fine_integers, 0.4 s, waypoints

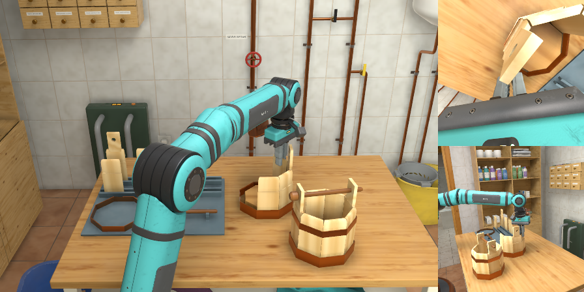R 781 -355 128, 2 -1 -100, -75 66 -2, 8. Camera -487 -275 829, 89 8 -46, 8 -100 -2
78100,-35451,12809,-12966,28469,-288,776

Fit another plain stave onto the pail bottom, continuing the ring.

78116,-35649,12209,-12978,28497,-111,3471
